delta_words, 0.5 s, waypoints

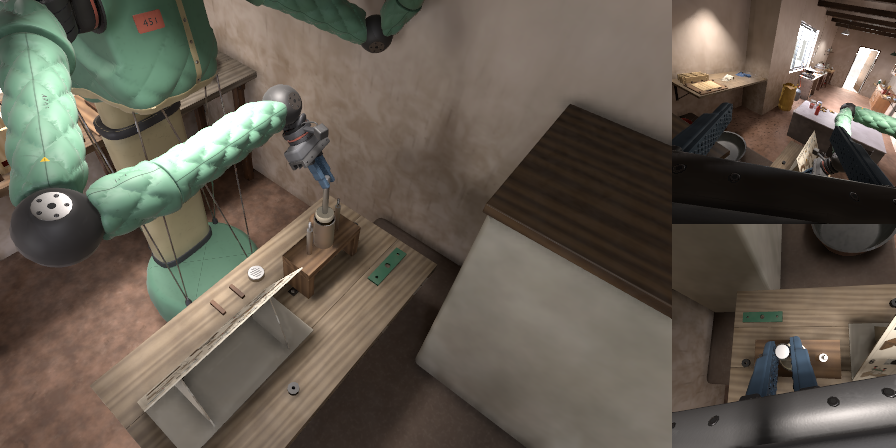R 21 720 750, 52 81 -27, -46 0 -89, 15. L 294 229 1035, -22 7 -97, -98 0 22, 110. Camera 1084, 5 76 65, 100 -6 0

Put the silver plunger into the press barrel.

R down 33 close 14 L left 1 up 1 away 1 tipaway 0
